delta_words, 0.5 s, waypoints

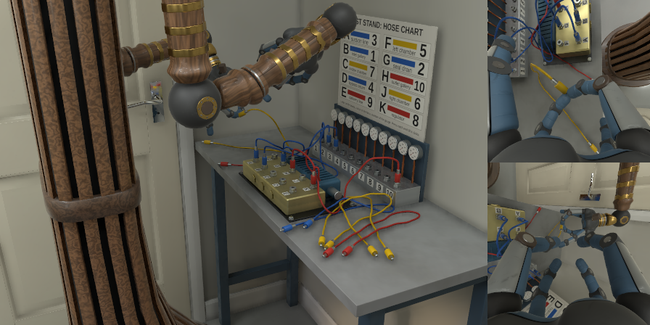R 81 306 1419, -50 56 66, 32 -59 74, 52, tips 0 -36 179, 36 0 179, 0 36 179, -36 0 179. L -31 488 1588, 43 83 -36, -49 -12 -86, 0, tips 0 9 163, 126 0 172, 0 -9 162, -125 0 172. Camera 1485, -1 38 93, 100 3 0

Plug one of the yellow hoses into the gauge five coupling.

R left 3 down 4 away 3 close 1t500500500i500500500m500500500 L right 21 up 29 near 44 tipnear 2 cw 17 tipright 10t500485487i496500503m500523479r503500502
